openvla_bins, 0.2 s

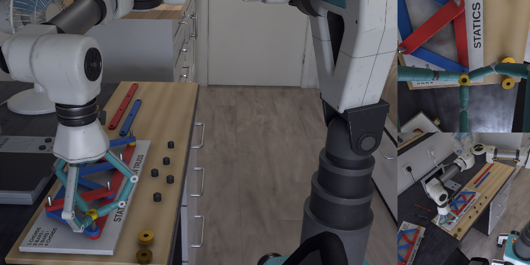R -182 163 734, 0 90 44, 79 27 -56, 15, tips 0 -14 166, 13 7 167, -11 7 167. Base. Camera 513, 0 -90 -44

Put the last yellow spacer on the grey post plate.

128 134 130 128 128 128 0 128 128 128 128 128 128 128 128 128 128 128 128
